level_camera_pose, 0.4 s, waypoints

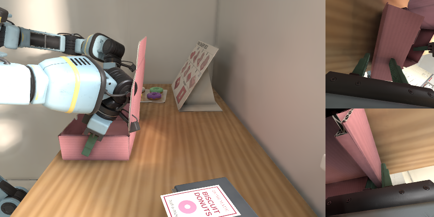R -206 336 571, -47 88 0, -1 -1 -100, 9. L -204 282 885, 0 81 -58, -1 -58 -81, 50. Base. Camera 368, 0 35 94, 100 0 0
R448584393453588500499499400009 L449570471500581442499442419050 B500500500

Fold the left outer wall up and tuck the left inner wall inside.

R448585394453588501499500400000 L449571470499576435500435424050
